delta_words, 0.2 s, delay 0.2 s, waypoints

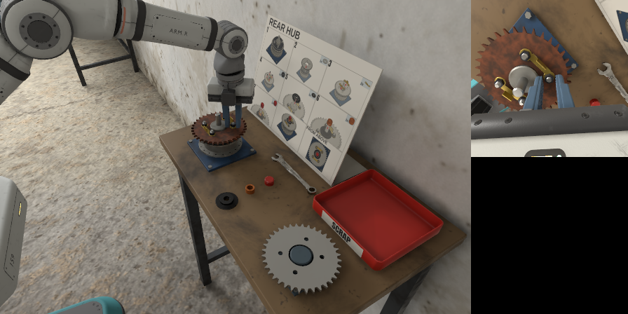R -29 508 741, 0 100 0, 99 0 -17, 19. Base. Camera 605, -3 65 76, 100 4 0

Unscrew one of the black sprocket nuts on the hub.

R left 3 down 1 away 2 cw 42 close 9
